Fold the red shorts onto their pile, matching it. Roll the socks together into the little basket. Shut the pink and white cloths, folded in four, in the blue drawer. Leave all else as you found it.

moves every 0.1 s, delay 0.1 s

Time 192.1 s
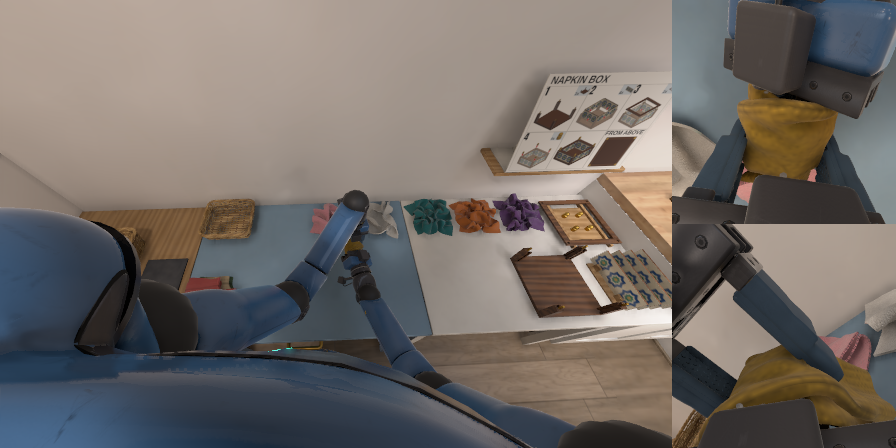C556 R511691369477499597581556519010e548651247 L513693361499600500403499477057e470644295

R500500494
R501500493
R501500491
R502500489 L501500504
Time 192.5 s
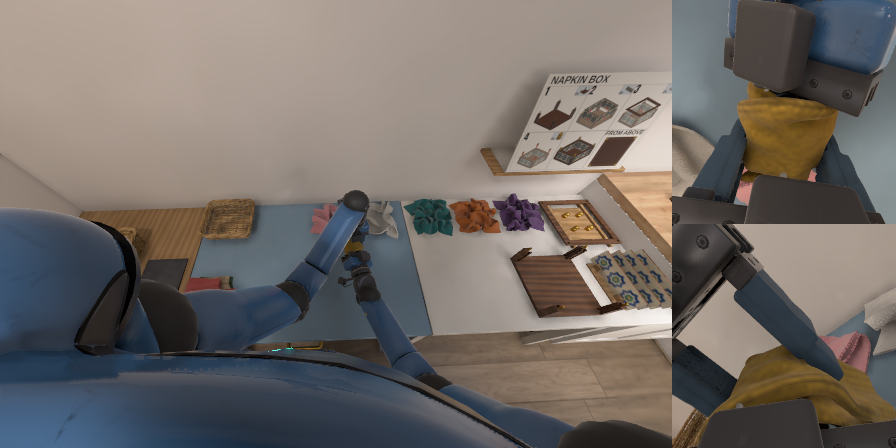C556 R511691368477499597581556519010e548652246 L513693360499600499403499477057e470644294

R502501488
R502501488
R501501490
hold
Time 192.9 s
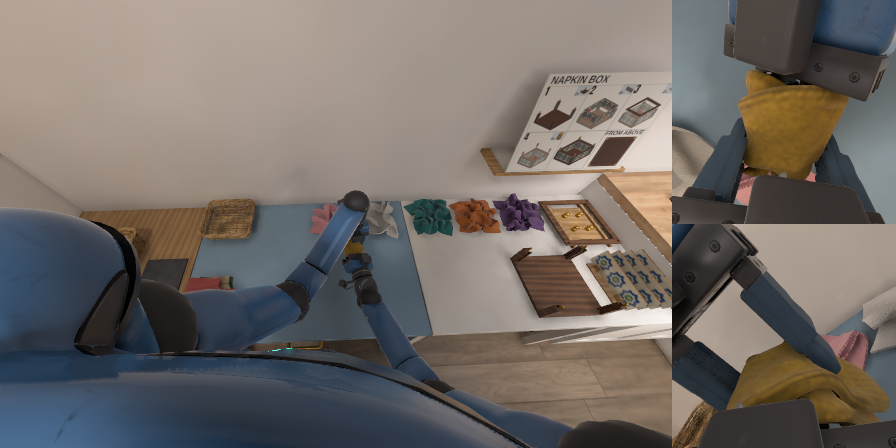C556 R512690366477499597581556519010e549652244 L513693360499600498403499477057e470644294

hold
R500501494
hold
R500501495500500500497
R499501498
